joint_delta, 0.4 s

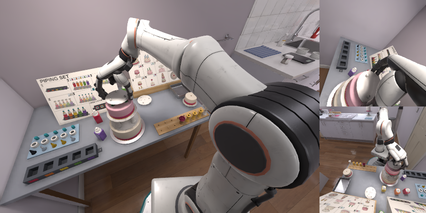R joints -26 1 94 11 78 -86, 471 336 1081, 0 0 -100, 15 99 0, 106, tips 21 3 177, 34 130 178, 9 130 178, -14 61 79, -31 60 72. Torso joints 392. Base. Camera 22 154 1459, 70 -3 -72, -5 -100 0

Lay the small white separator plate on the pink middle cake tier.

R503499502502500497486t501513501i499494501m500492500r500500500l501500500 B500500500
